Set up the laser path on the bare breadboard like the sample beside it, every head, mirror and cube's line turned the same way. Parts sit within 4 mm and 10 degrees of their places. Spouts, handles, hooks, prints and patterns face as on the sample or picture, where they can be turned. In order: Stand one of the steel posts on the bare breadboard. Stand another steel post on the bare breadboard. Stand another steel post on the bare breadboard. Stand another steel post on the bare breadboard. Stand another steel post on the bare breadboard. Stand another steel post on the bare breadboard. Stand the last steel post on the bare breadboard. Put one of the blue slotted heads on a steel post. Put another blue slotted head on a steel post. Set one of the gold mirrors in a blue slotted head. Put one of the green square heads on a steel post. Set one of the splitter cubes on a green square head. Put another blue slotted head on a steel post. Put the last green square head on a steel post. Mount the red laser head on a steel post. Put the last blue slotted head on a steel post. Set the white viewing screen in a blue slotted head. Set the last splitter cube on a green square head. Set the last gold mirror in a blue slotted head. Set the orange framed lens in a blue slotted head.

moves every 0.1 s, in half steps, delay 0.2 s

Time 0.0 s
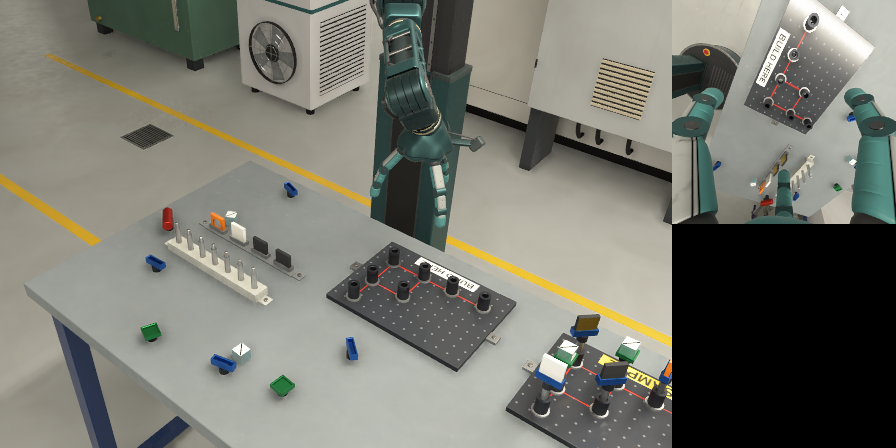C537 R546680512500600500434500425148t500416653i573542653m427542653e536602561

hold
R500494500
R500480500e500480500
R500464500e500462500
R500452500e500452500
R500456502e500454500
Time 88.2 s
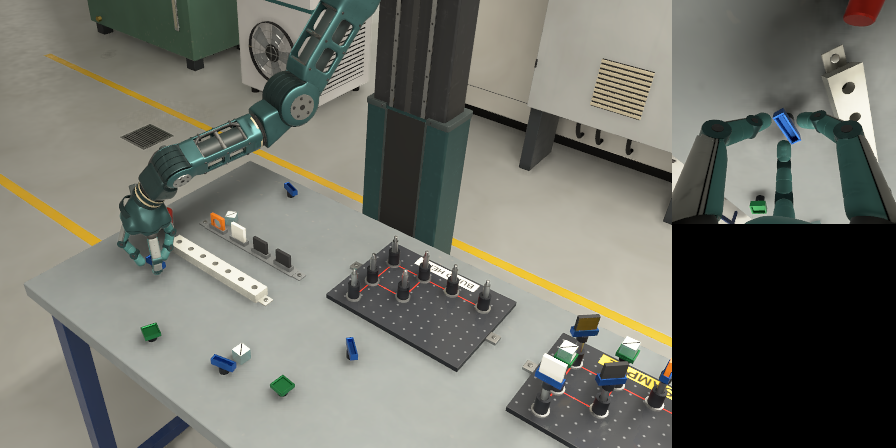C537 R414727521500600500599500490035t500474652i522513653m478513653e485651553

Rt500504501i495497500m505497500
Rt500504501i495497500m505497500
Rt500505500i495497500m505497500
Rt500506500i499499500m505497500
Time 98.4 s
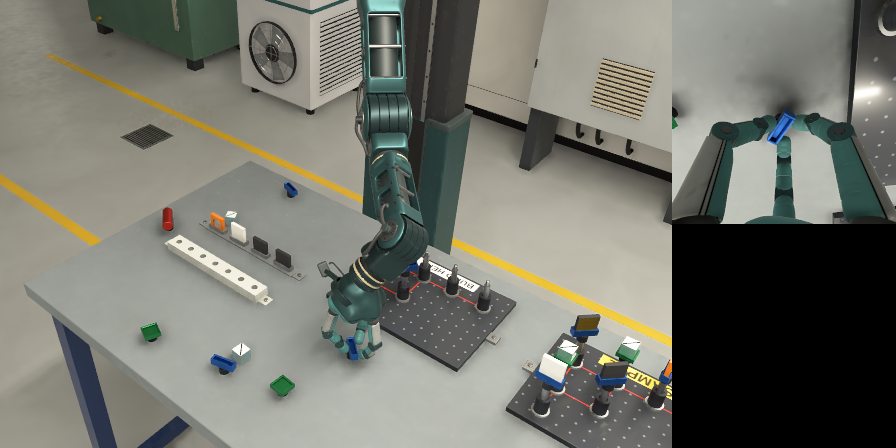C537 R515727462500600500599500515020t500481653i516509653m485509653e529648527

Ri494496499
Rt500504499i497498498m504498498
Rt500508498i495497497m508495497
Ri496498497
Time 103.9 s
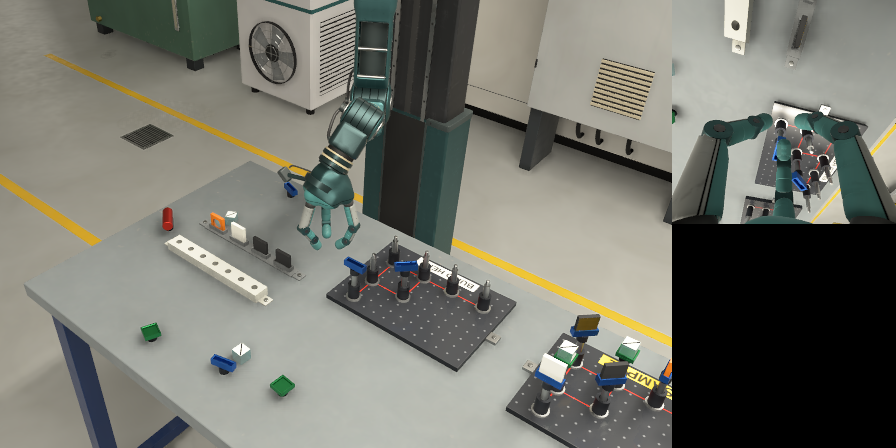C537 R499703510500600497586502551031t500475652i520512653m479512652e527666582

R438522545502538500500
R438522545502538500500
R438520545502538500500
R440520545502538500500
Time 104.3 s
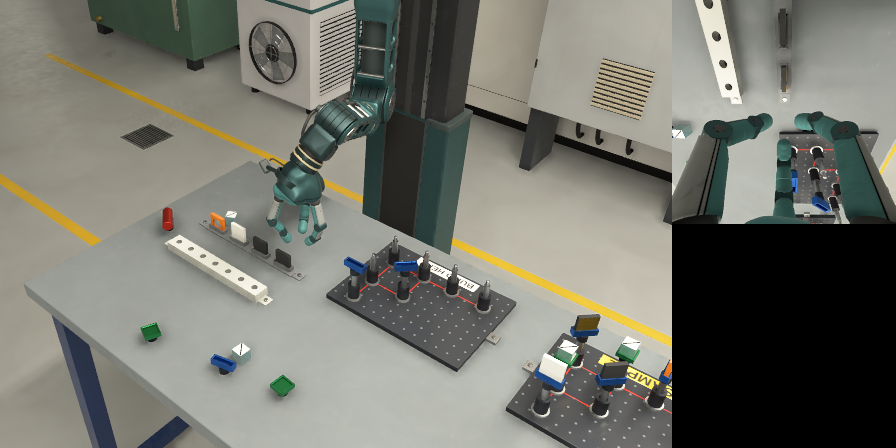C537 R486707519500600498597500525031t500475652i520512653m479512652e528666584

R445520544502538500500
R449520543502536500500
R454518540502532500500
R463514532502526500500
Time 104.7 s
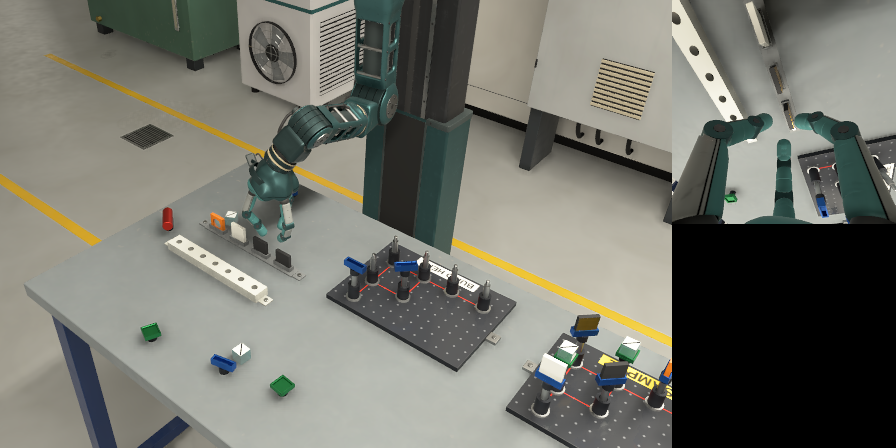C537 R474712529500600499600500498031t500475652i520512653m479512652e528666582

R473510523502520500500
R482506517502514502500
R488504510502508502500
R495506503
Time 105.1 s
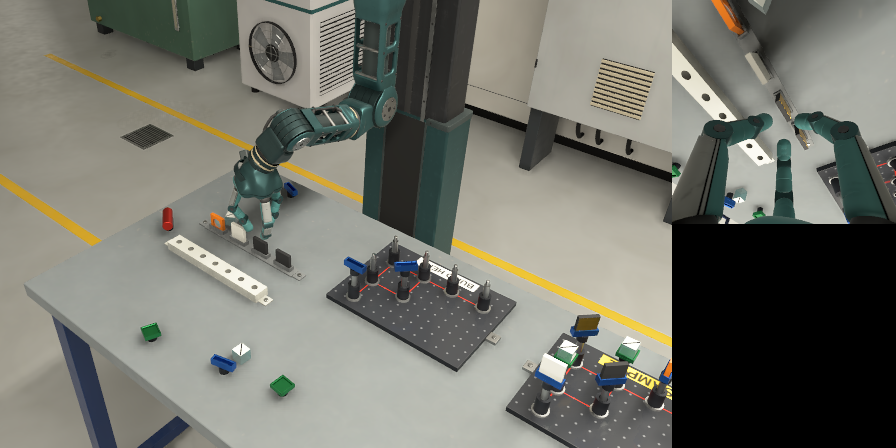C537 R468714534500600500598500482031t500475652i520512653m479512652e527666581

R500506500
hold
hold
R500510500i499499500m501499500
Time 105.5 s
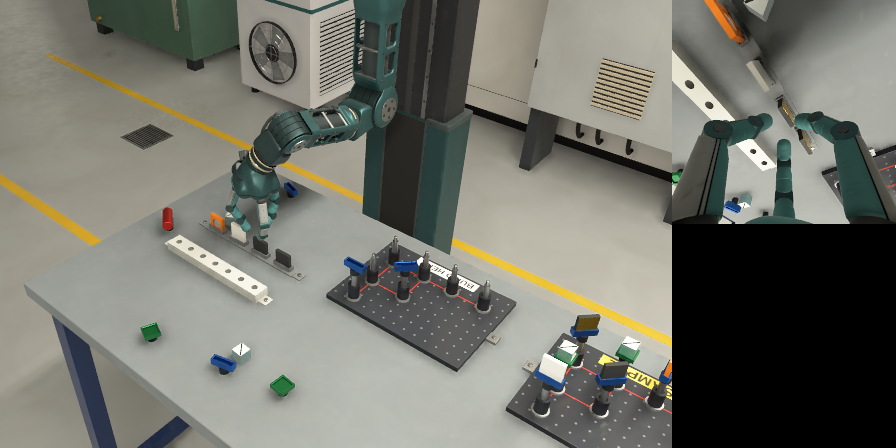C537 R467715534500600500598500481031t500475652i520512653m479512652e527666581

R500524500t500501500i497498499m503498499
R500534498500502500500t500505498i492496497m507496497
R500540498t500501500i499499499m501499500
R500534498t500503499i496498498m504498498
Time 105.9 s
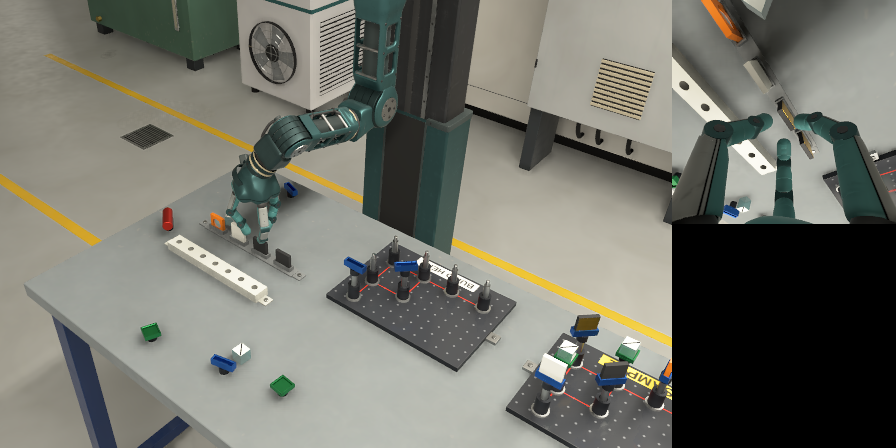C537 R467719534500600500598500480026t500477652i517510652m482510652e528666581

R500524500t500499501i504502501m497502501
R500512502m497502501
Rt500499501
Ri502501501
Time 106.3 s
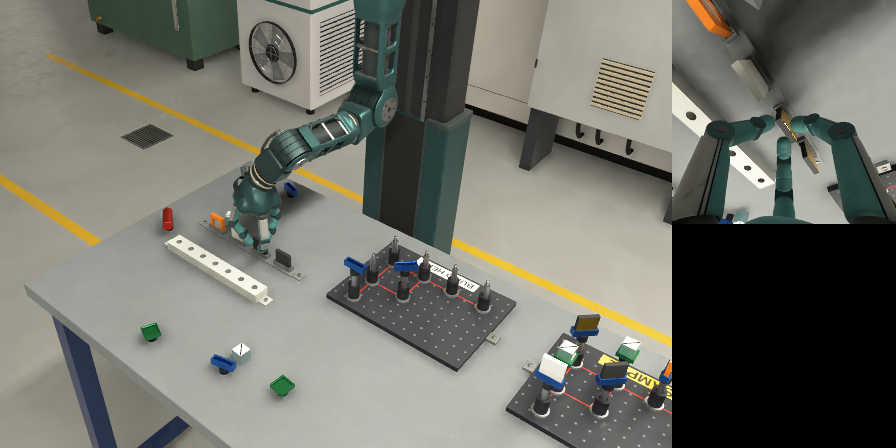C537 R467725534500600500598500480025t500478652i518510651m482510651e528666581

hold
Rt500502500i499499500m502499500
Rt500505500i496498500m504498500
hold
Rt500505500i496498500m504498500
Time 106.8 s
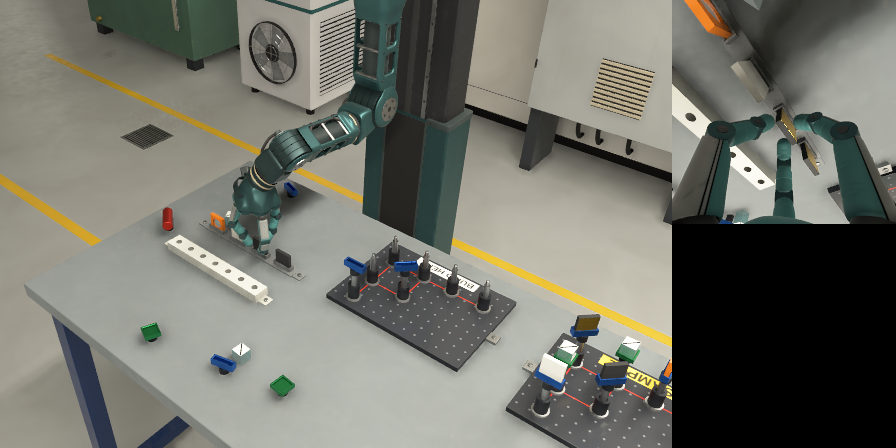C537 R467725534500600500598500480025t500480652i518510652m482510652e528666581

Rt500505500i496498500m504498500
Rt500505500i496498500m504498500
Rt500505500i496498500m504498500
Rt500505500i498499500m504498500
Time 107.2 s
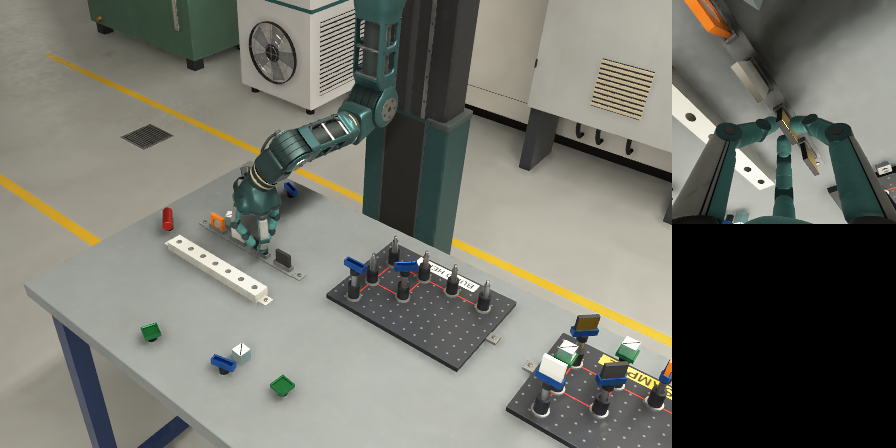C537 R467725534500600500598500480014t500486652i514508652m487508652e528666581

Rt500505500i500500499m504498500
Rt500506500m501500500
Rt500507499i500500499
Rt500503498i496498498m503498498
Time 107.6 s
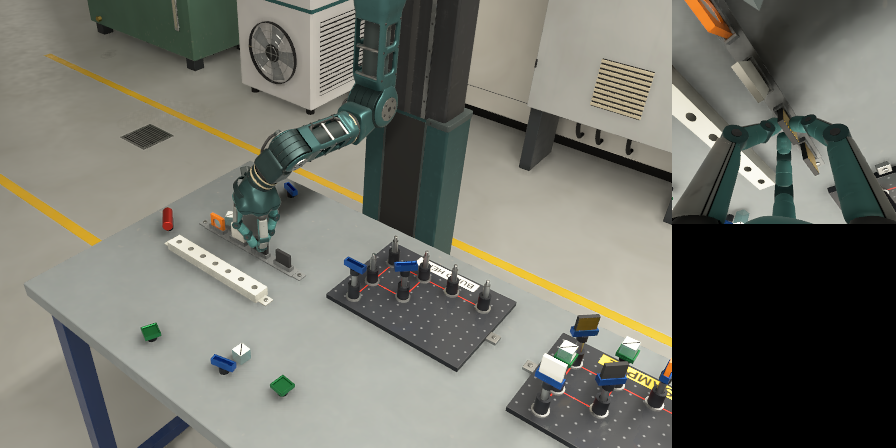C537 R467725534500600500598500480009t500490653i515508653m490506653e528666581

Rt500505496i491495496m507496496
hold
R502498500m505497498
R500486500t500504498i493496497m504498498
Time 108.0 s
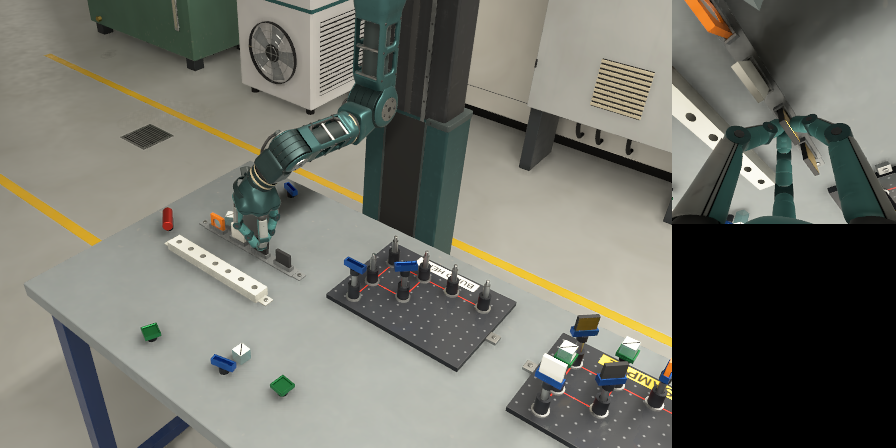C537 R467725534500600500598500480006t500492652i514508652m492504651e528666581

R500472498t500503499i494497498m502499499
R507452495500498500500
R518440489500494500500
R541440475500486498500
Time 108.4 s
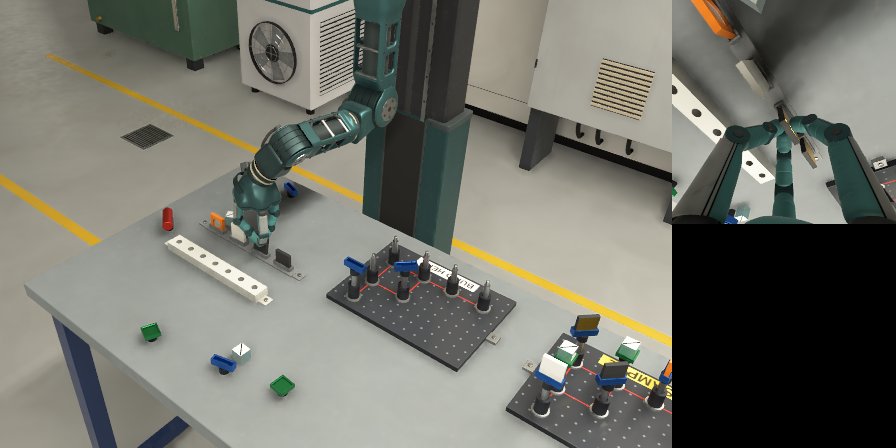C537 R468719534499600500598501481006t500492652i514508653m492505651e528666581

R564448464502478498500i493496497m503498498
R580458455502474500500t500504498m504498498
R587466452502472500500t500505497i492495496m505497498
R591470451502470498500
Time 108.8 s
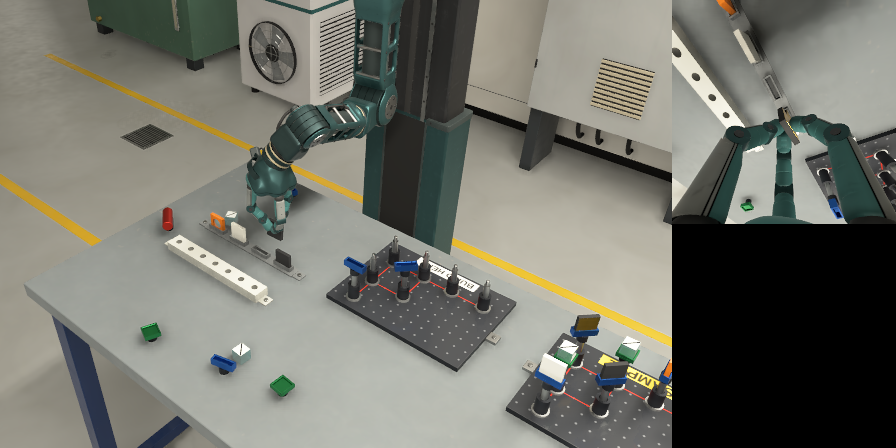C537 R480708527499600501600501494006t500492652i514508653m492504651e528666582

R589470450500470498500
R590468448501472496500t500504498m504498498
R592470449501472496500
R594474449502472498500
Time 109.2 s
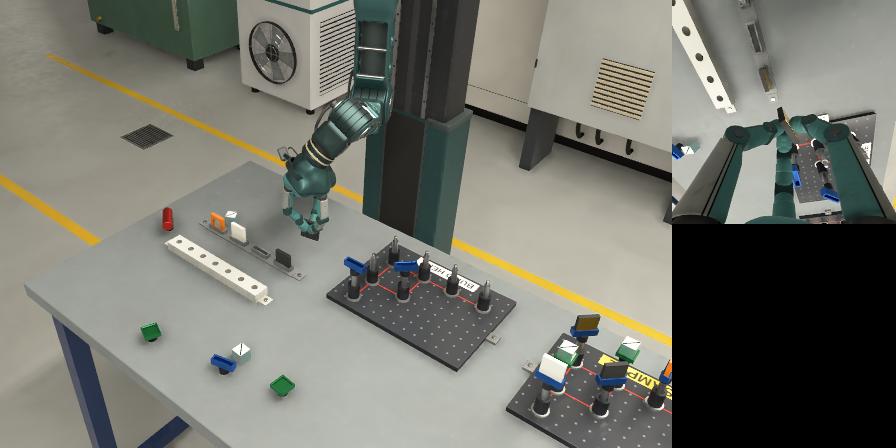C537 R499701517499600502599501515005t500492652i514508653m493504651e526666580

R594478449502470498500
R595486449502470498500
R595496451501472496500
R590500454501474496500
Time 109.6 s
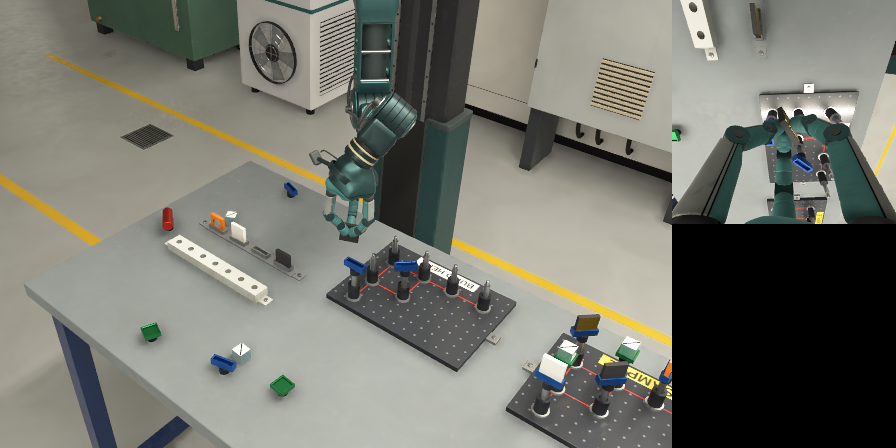C537 R518697507498600503593500536005t500492652i514508653m493504651e527666571

R581500459500476498500
R568504466500480498500
R552510475500484498500
R532512484500490498500i493496497m503498498
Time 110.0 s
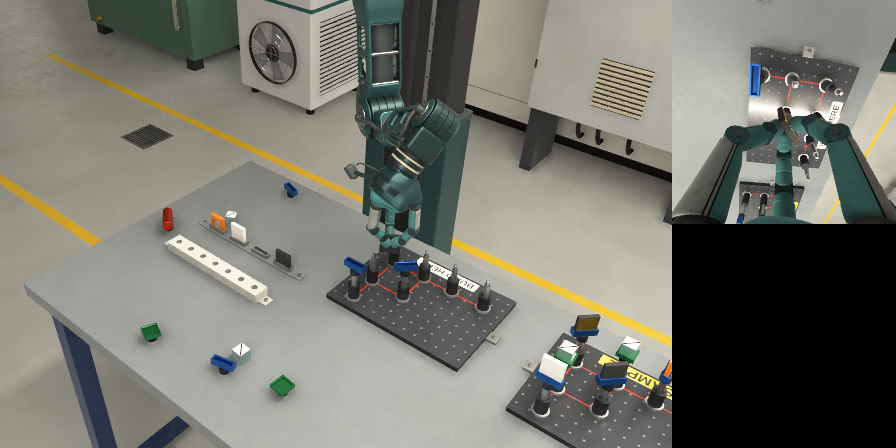C537 R536697499498600504586499551005t500492652i514508653m493504651e532664563

R516512491t500503499i494497498m502499499
R507508497500498498500
Ri494496497
hold
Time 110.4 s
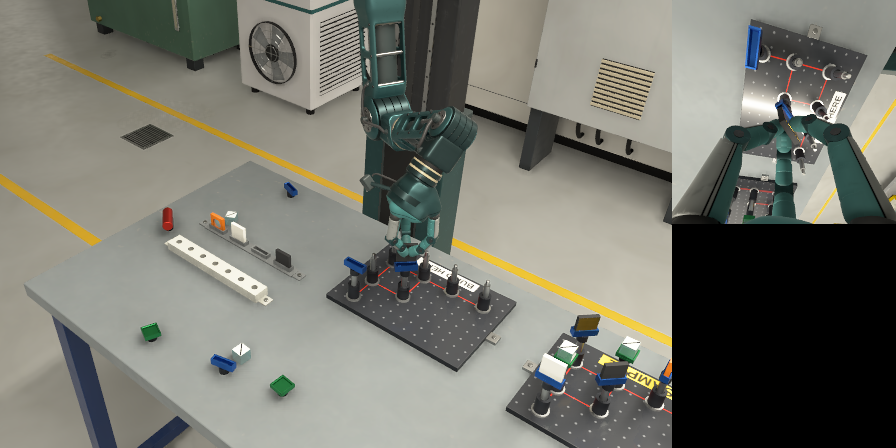C537 R541700497499600505583498556006t500492652i514508653m492504652e533664562

hold
R498500500500500498500
R498500498505498497500
R496502497507496495500
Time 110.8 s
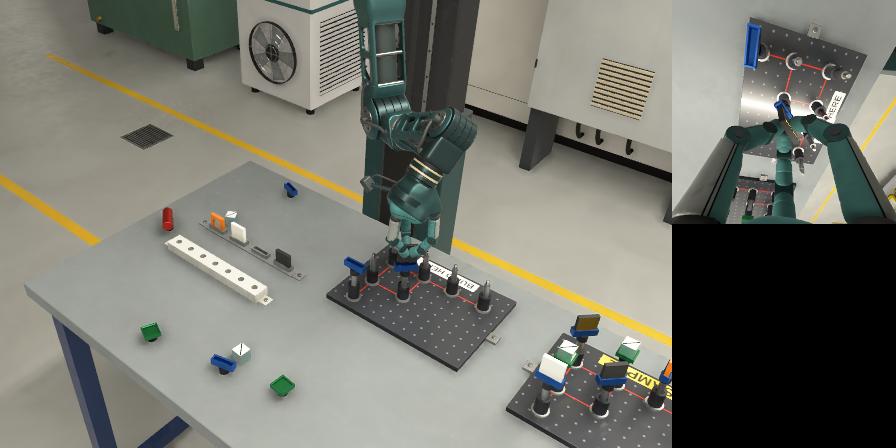C537 R541700497500600505583497556006t500492653i514508653m492504652e533664562

R496504497509496494500
R498506498507496495500
R498508500
R500510500
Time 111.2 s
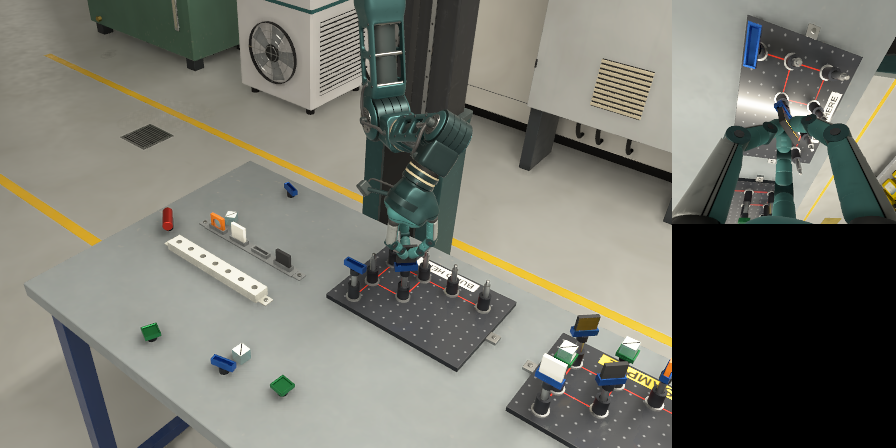C537 R540700496503599510581491558006t500492653i514508653m492504652e533664559

R500512502
R500512500
R500512500
R500508500
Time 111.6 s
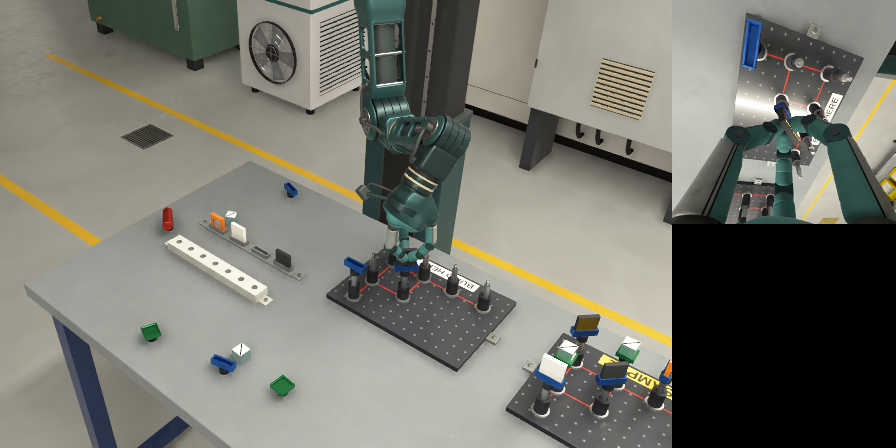C537 R540703496503599511581491558006t500492653i514508653m492504652e533664560

R500504500
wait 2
R500500500t500502499i496498498m502499499
Rt500501500i499500500m501500500
R500498500t500499500i501500500m499500500
R500494500t500498500i501501500m498501500
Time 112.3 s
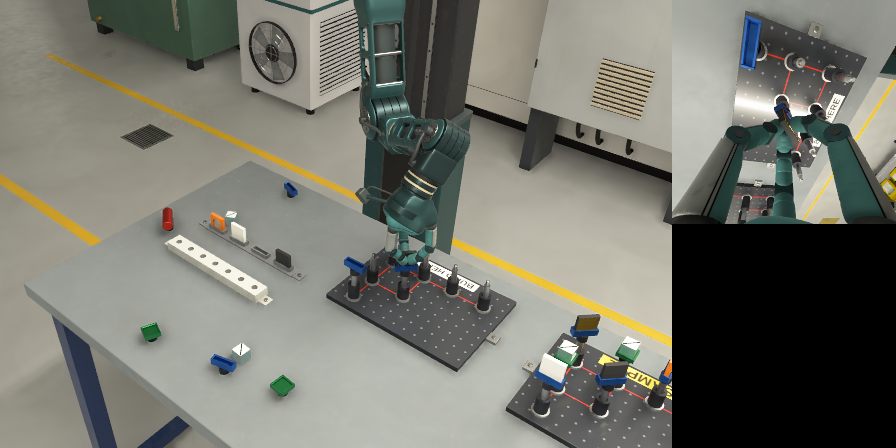C537 R540704496503599511581491558006t500492653i514508653m492504652e533664560

R500484500t500497500i502501500m498501500
R500472500t500497500m497502500
R500458502491500502500t500490500i506503499m493504500
R500450502485500503500t500486500i510506500m488507501
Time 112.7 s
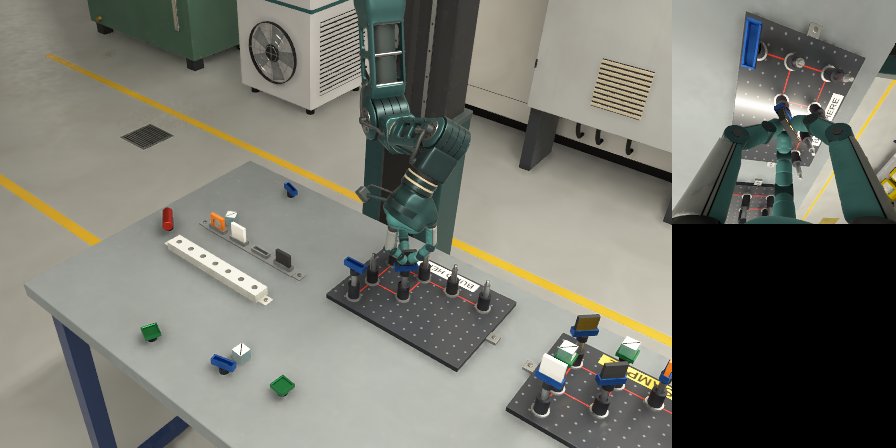C537 R540702496503599511581491558011t500489653i516509653m491505652e533664559

R500460502485500505500t500482500i514508500m484509501
R502476502489500504500t500487500i510506500
R502490502i505503499m492505500
Ri500500499
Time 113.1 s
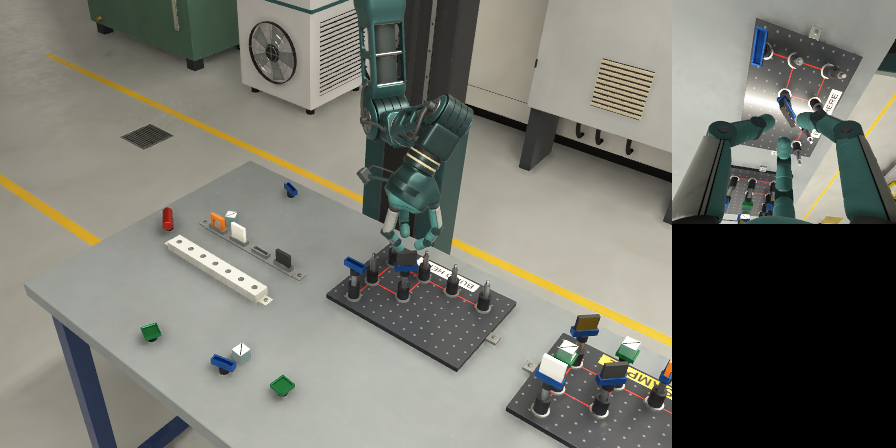C537 R540693496500600501581499559040t500473653i527516653m478513652e533664561

R498500498i498499500
hold
B501500500
B510500500
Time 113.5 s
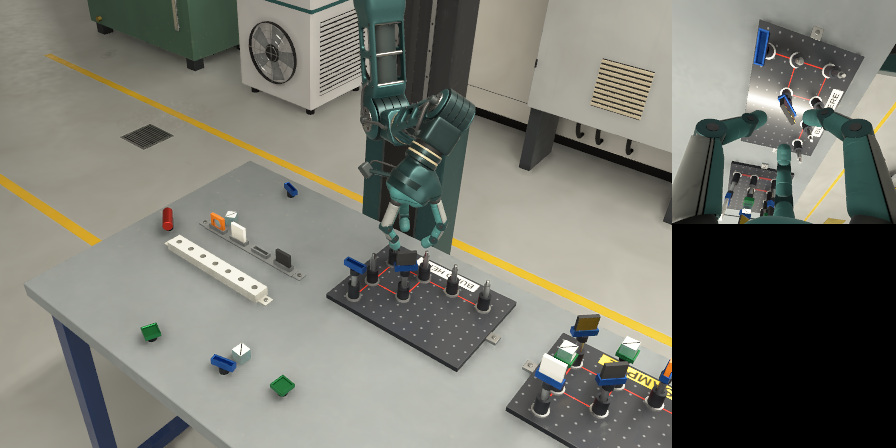C537 R540692496500600500581500559048t500468653i529517652m472516652e533664561

B524500500
B535500500
B536500500
B526500500
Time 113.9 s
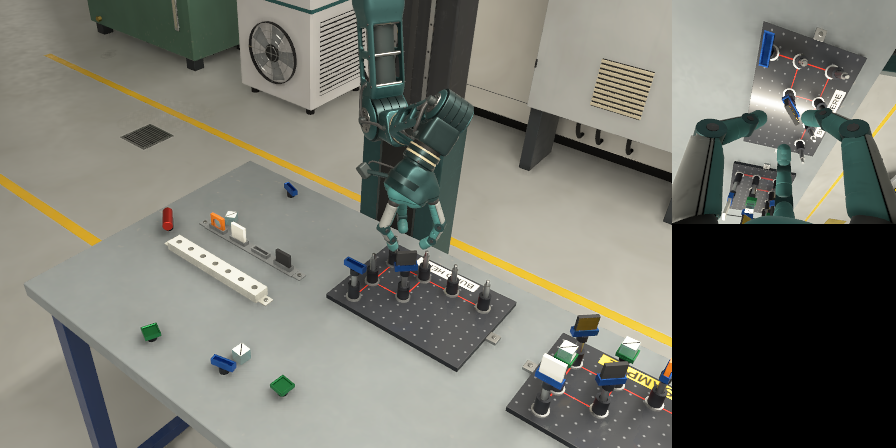C537 R537692493500600500581501559048t500468653i528516653m472516652e528664555

hold
hold
hold
hold
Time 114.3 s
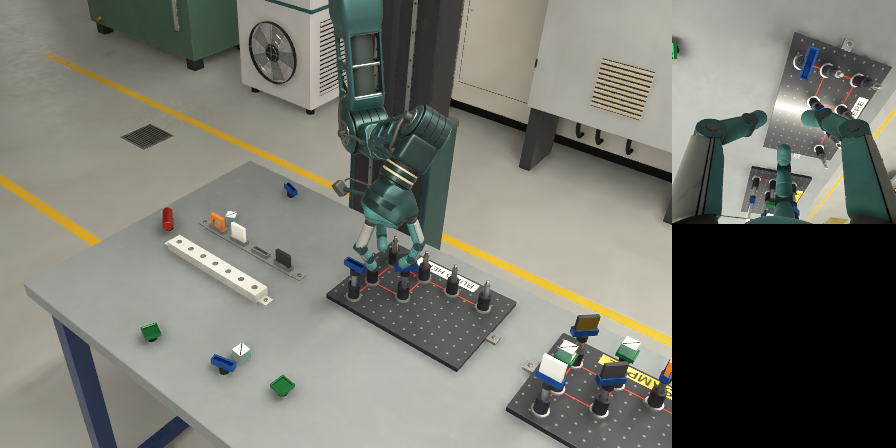C537 R529693483501600501581499558048t500468653i528516653m472516652e523664550

hold
hold
hold
hold
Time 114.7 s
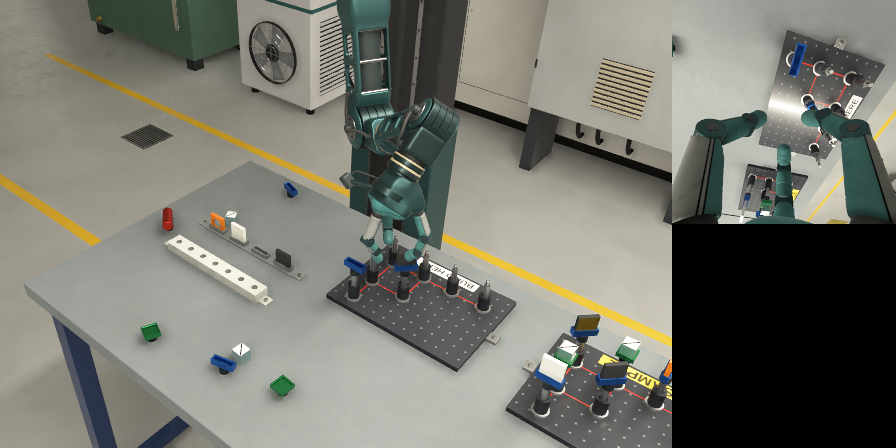C537 R531692486500600500581500559048t500468653i528516653m472516652e523664550

hold
hold
R490506490
R474514475500498500500
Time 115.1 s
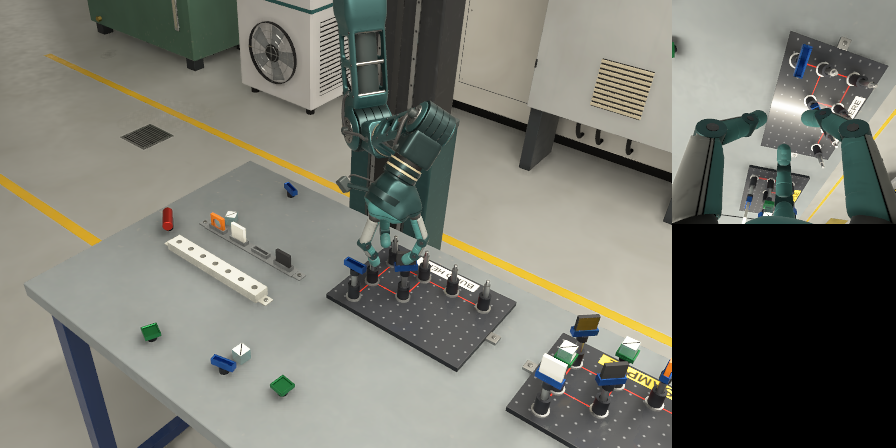C537 R531692485500600500581500559048t500468653i528516653m472516652e523664550

R457522459500496500500
R444530450500494500500
R432536440500494500500
R426540432500494500500
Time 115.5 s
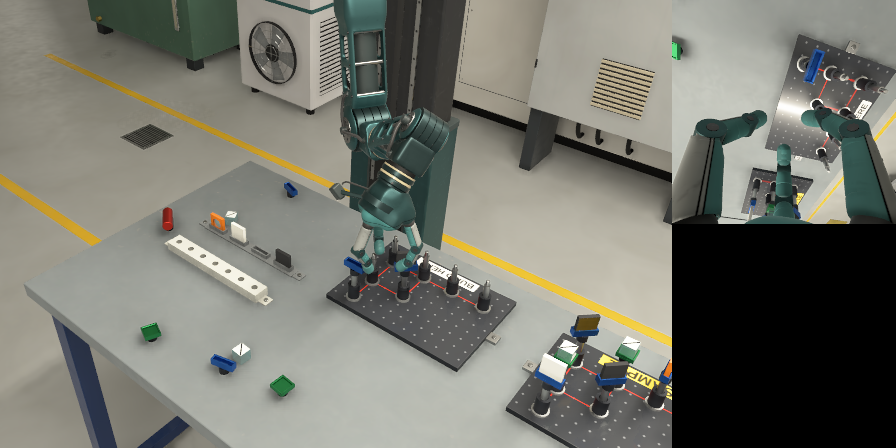C537 R524696479500600500580500560048t500468653i528516653m472516652e522663548

R422542428498492500500
R420542427498492502500
R420542427498492502500
R422542428498492500500
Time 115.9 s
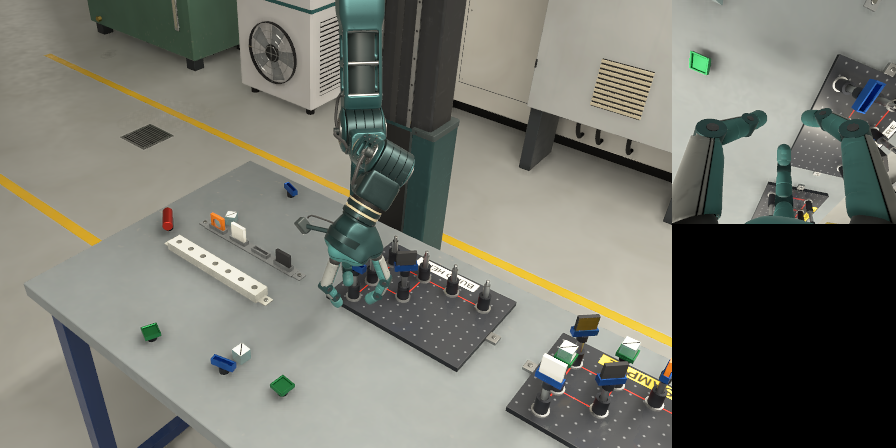C537 R509704465501600501577499564048t500468653i528516653m472516652e518661538

R426540431498494500500
R429538435498494502500
R441532446498494502500
R454524456498496502500
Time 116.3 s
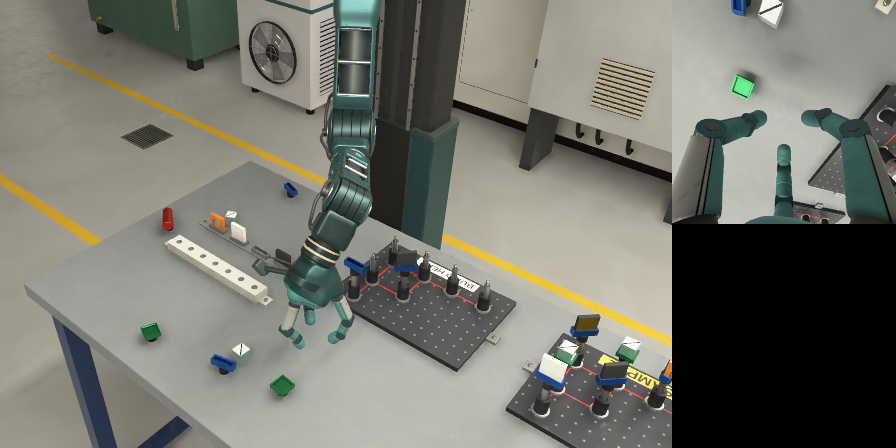C537 R493713450501600501574498568048t500468653i528516653m472516652e511655526

R469516470
R481510482498498502500
R491506492
R498504498
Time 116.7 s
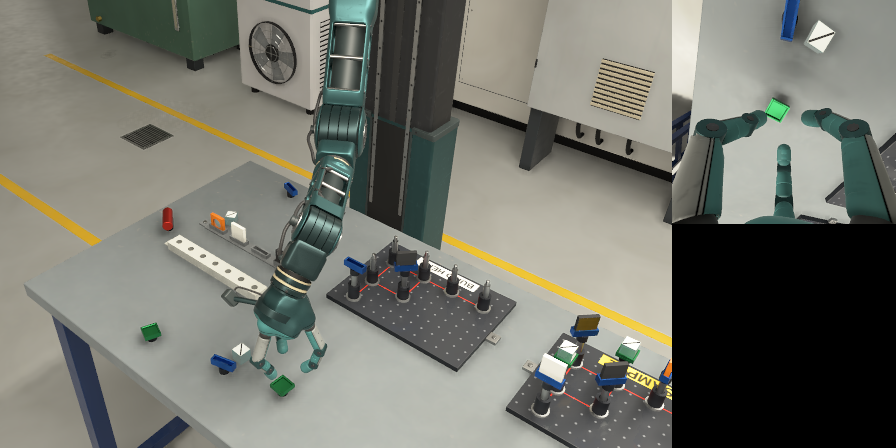C537 R484718442501600501572499570048t500468653i528516653m472516652e508649518

R500504500
hold
hold
hold
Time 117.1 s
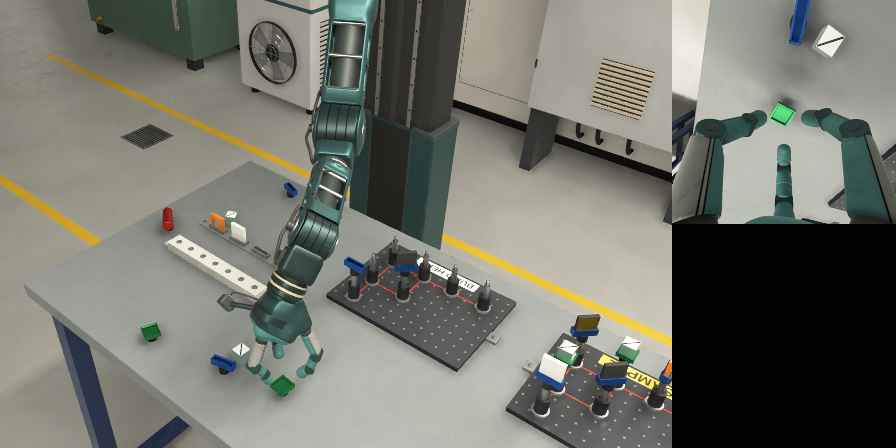C537 R484719441500600500571500570048t500468653i528516653m472516652e508649518

R500510502
R502522502
R500534502
R500540500
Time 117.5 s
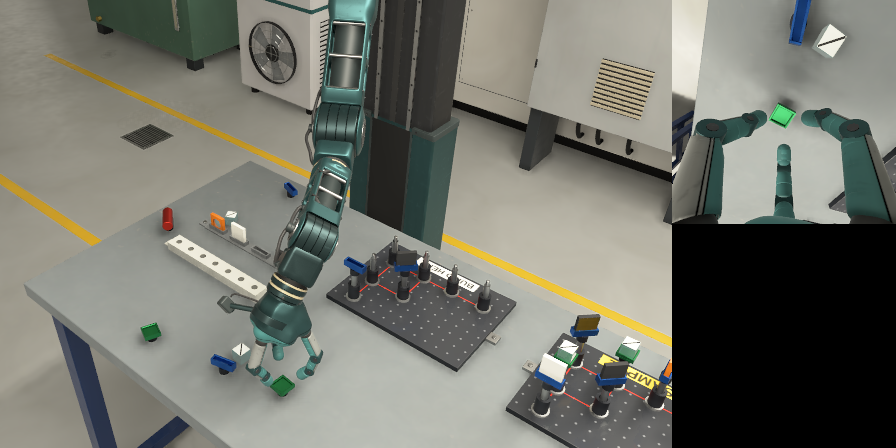C537 R484721442500600500571500570048t500468653i528516653m472516652e507649517

R500534500
R500524500
R500512500
hold
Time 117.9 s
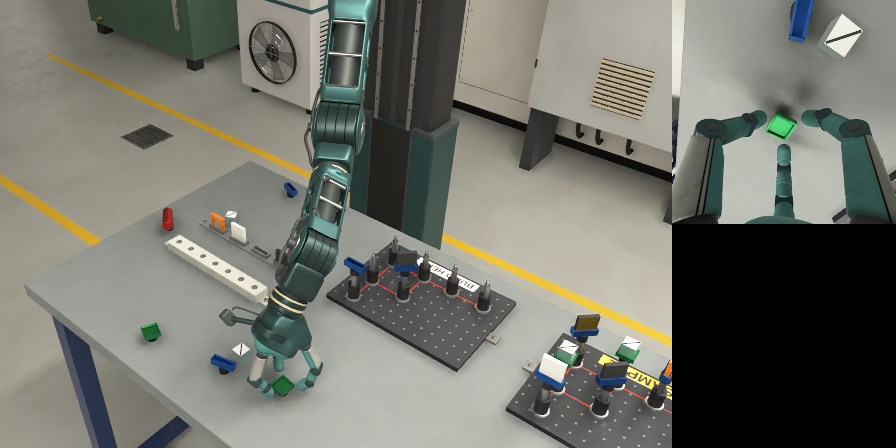C537 R484728442500600500571500570048t500468653i528516653m472516652e507647515

hold
hold
Rt500504500i497498500m502499500
Rt500506500i495497500m504498500
Rt500506500
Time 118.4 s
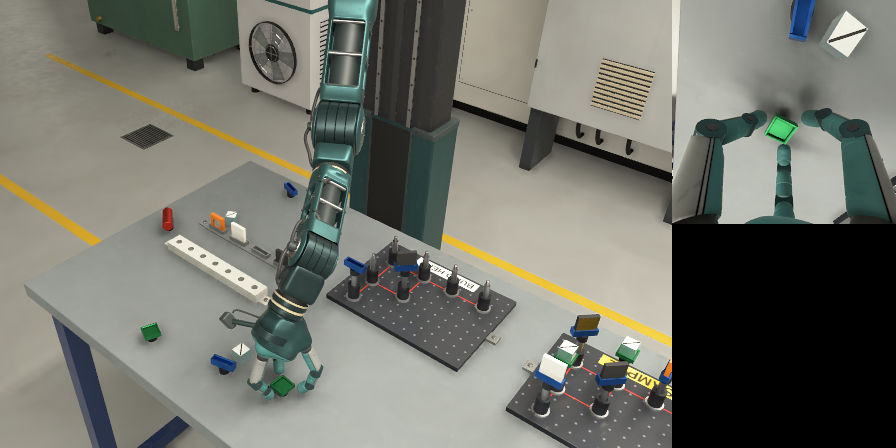C537 R484728442500600500571500570047t500469653i528516653m472516652e507647515

Rt500506500i495497500m504498500
Rt500506500i495497500m504498500
Rt500506500i495497500m504498500
Rt500501500i499499500m501500500
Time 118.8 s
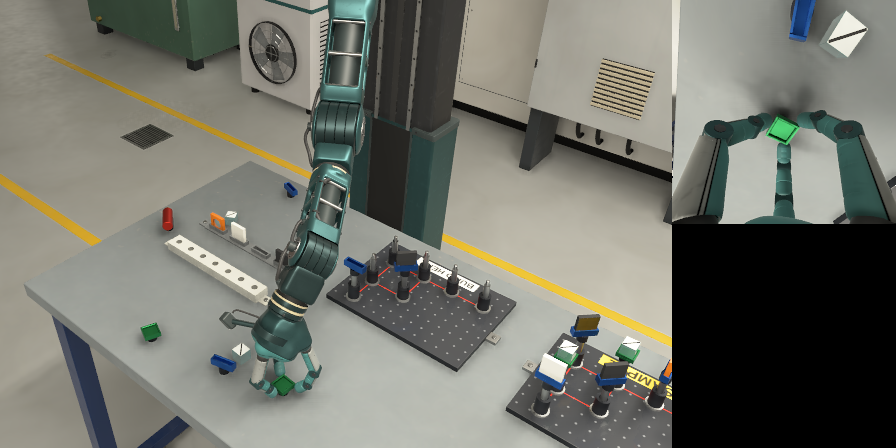C537 R484728442500600500571500570034t500477653i522513653m476514653e507647515

Rt500503498i495497497m505497498
Rt500506496i491495495m510495495
Rm509495496
R500498500t500505498
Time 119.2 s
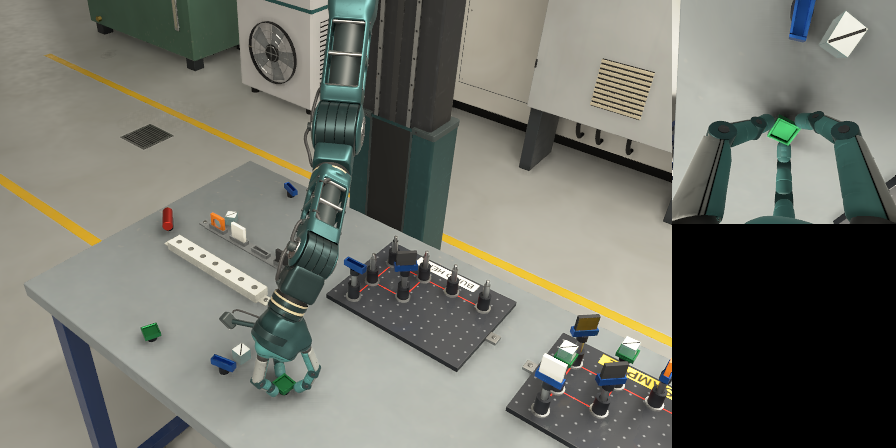C537 R484728442500600500571500570030t500479652i520512652m477513652e507647515

R500486500
R502472502i492496497
R506458511i492496497
R515452525
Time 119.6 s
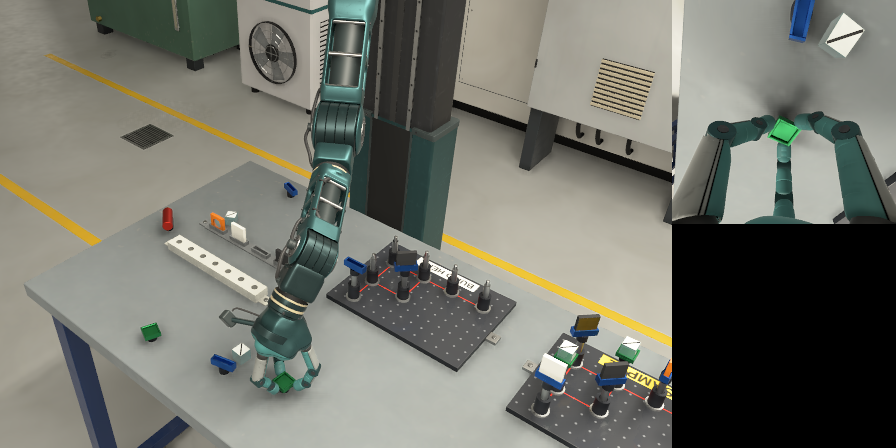C537 R484726442500600500571500570030t500480652i520512652m478513652e507648516

R531452549500498500500
R545460570500496500500
R551462583502496500500
R552462588502496498500
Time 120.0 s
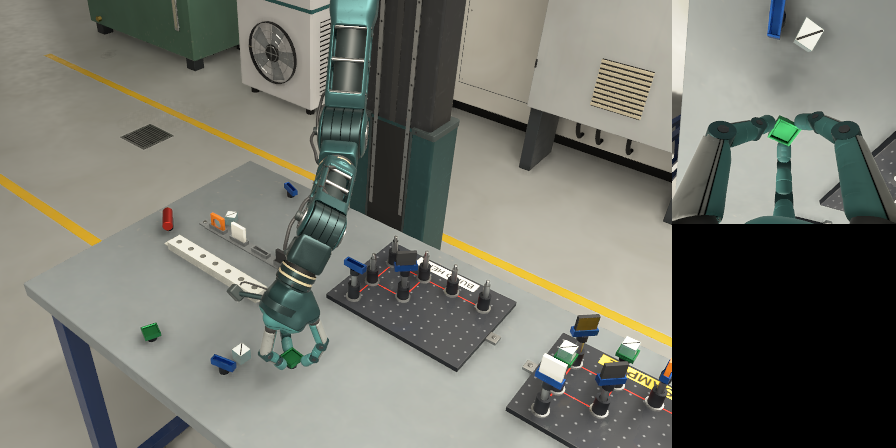C537 R490716451500600499571501571030t500480652i520512652m478513652e511657529

R555462586
R555464586502498498500
R555462586502498500500i491496497m509496497
R555462586502496500500i491496497m509496497
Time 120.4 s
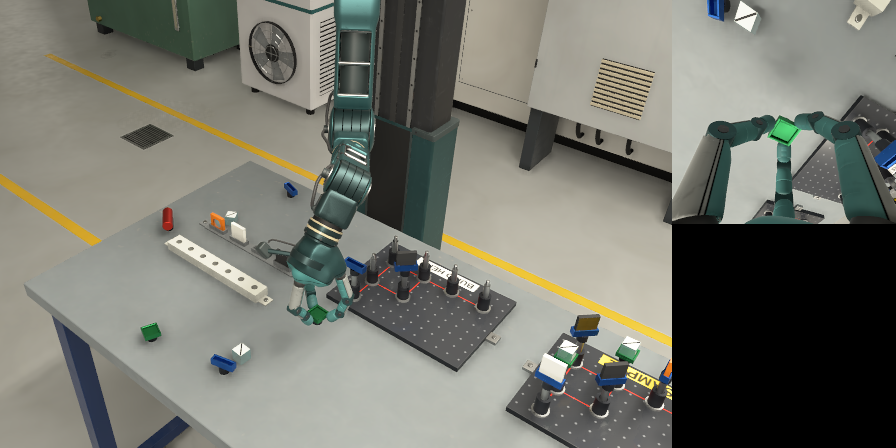C537 R501708469500600500569500572030t500480652i520512652m478513652e515663547

R555464586i491497497m509496497
R554470588500496498500i491497497m509496497
R556482590t500504499i491497497m509496497
R558494591502496500500i491497496m509496496
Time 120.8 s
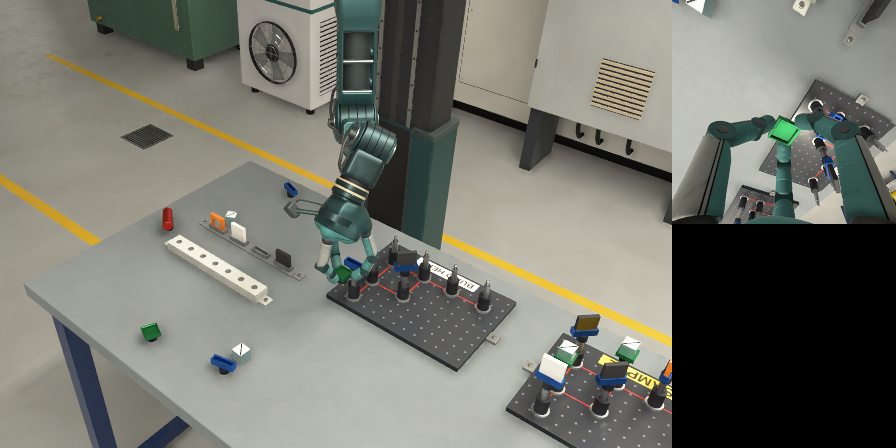C537 R512700487500600499567500574030t500480652i520512652m478513652e517666562

R555502584i491497496m509496496
R548508577502498498500i491497496m509496496
R538520558500498498500i491497496m509496496
R525530540i491497497m509496497
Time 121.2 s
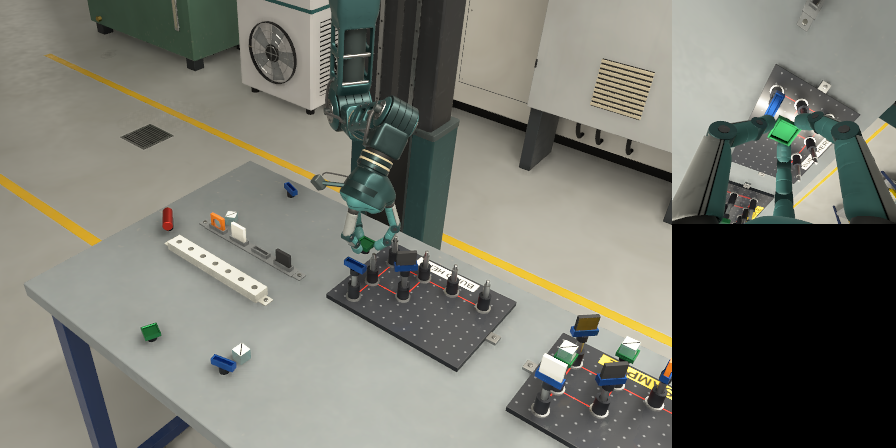C537 R523700506500600500566500575030t500479652i520512652m478513652e513666577

R512530521i491497497m509496497
R505522507i491497497m509496497
R502512500i491497496m509496496
Ri491497496m509496496
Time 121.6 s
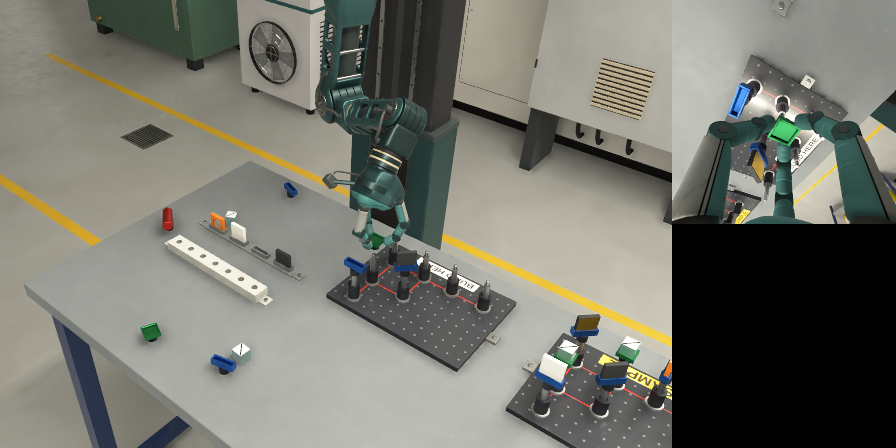C537 R526705511500600500565500576030t500479652i520512652m478513652e510665582

Ri491497496m509496496
Ri491497497m509497497
Ri491497497m509497497
R498502498i491497497m509497497
R495506493500502500500i490497497m509496497
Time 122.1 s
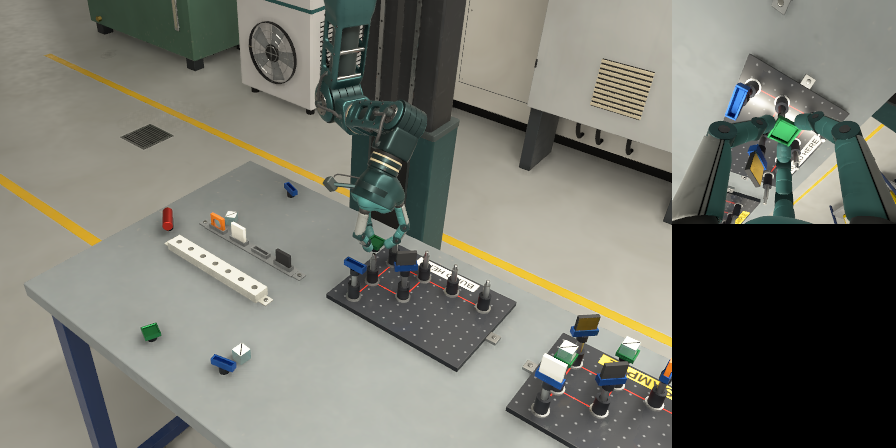C537 R526706511500600500565500576030t500479652i520512652m478513652e510665582

R495508493i490497497m510496497
R499510496i490497497m510496497
R500510500i490497496m510496496
R500512502i490497496m510497496
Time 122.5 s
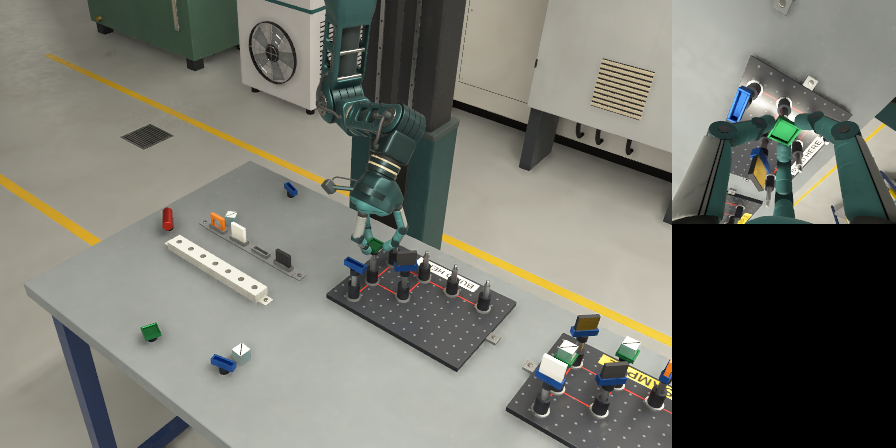C537 R526707510500600500566500575030t500479652i520512652m478513652e510665582

R500512502i490497496m510497496
R500512500i490498496m509497496
R500512500i490498496m509497497
Ri490498496m509497497
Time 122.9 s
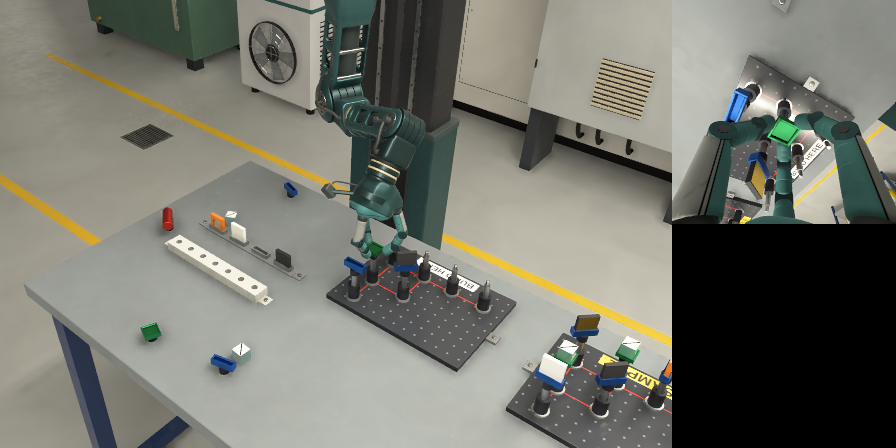C537 R526710510500600500566500575030t500479652i520512652m478513652e510665582

Ri490498496m509497497
Ri491498497m509497497
R500502500i491498497m509497497
Rt500503499i492498497m508497497
R500500500t500501500i497499499m503499499
Rt500499500i501500500m499500500
R500498498t500499500
R500496498t500498500i501501500m499501500
R500486500t500497500i502501500m498501500
